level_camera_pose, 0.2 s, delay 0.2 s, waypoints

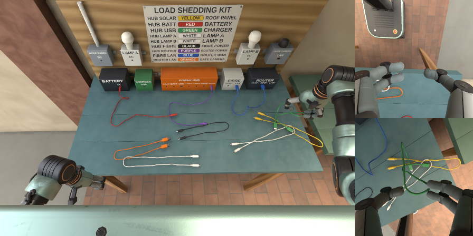R 519 636 419, 4 100 9, 89 1 -45, 42, tips 0 -27 130, 12 32 130, -12 31 130. L -344 739 137, 0 100 0, -100 0 0, 36, tips 0 27 129, 12 -26 131, -12 -26 131. Base. Head 0 58. Camera 817, 0 85 52, 100 0 0
R630659355504600509589501455042t500500500i500500500m500500500 L414685284500600500400500500036t500500500i500500500m500500500 B500500500 E500500

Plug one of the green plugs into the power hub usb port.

R630675355500600500590500456035t500501500i500495501m500494500 Lt500500501m500499500 E499499
